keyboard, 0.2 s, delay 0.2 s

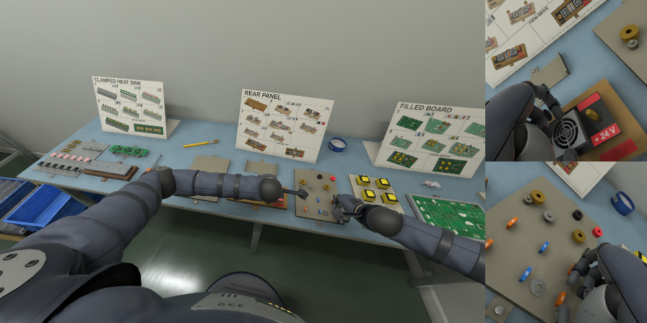R 358 602 259, 0 100 0, 13 0 99, 14, tips 17 27 106, 17 67 108, 6 43 74, -10 40 66, -21 39 60. L 110 598 343, 0 100 0, -18 0 -98, 24, tips 16 -20 107, 18 -73 108, 6 -45 63, -10 -43 56, -22 -41 51. Base. Camera 1427, 0 76 66, 100 0 0

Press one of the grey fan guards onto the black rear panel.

R> f2 x6 thumb 1 4 0 index 2 -5 0 L> a1 r9 z6 thumb 1 1 0 index 0 -1 0
